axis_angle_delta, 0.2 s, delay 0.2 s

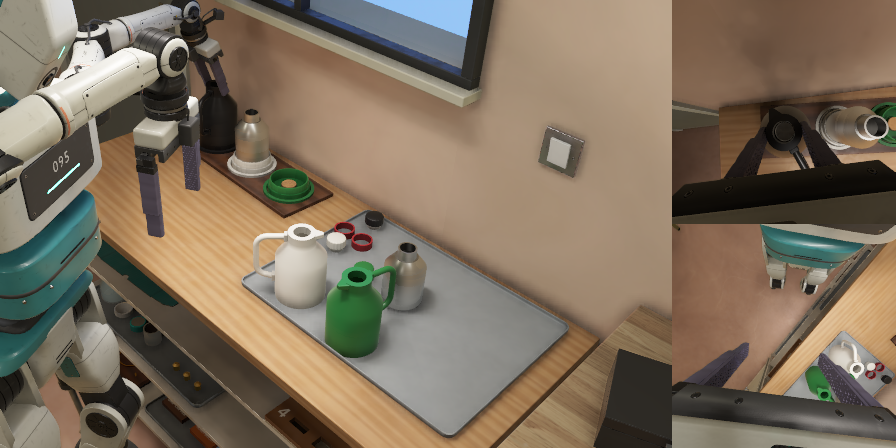R 371 -35 435, 0 0 -100, 0 100 0, 128. L 60 874 196, 17 30 -94, 88 -48 0, 62. Base. Camera 836 -930 1107, -18 80 -58, 97 25 5

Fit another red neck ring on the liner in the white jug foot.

right position: 0.0 0.2 0.0; rotation: -0.95 0.30 -0.03 0.1
left position: 0.0 0.2 -0.5; rotation: 0.36 0.93 0.06 0.4; gripper: 8.0
base: 0.0 0.0 0.0
